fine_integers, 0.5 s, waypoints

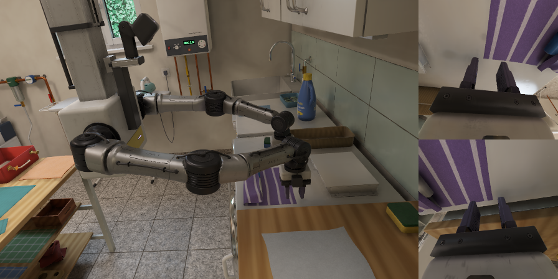R 683 -171 893, -1 0 -100, 100 -2 -1, 38. L 686 69 894, -1 0 -100, -100 2 1, 38. Base. Camera 506 -961 1499, -11 90 -42, 99 6 -12
68336,-17078,89347,-22345,-21965,117,3791,68648,6899,89412,21976,-22386,-103,3798,0,0,0

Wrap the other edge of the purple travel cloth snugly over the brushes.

67828,-17282,86403,-22383,-22000,25,3790,68461,6402,86550,21984,-22416,-16,3798,3,1,0
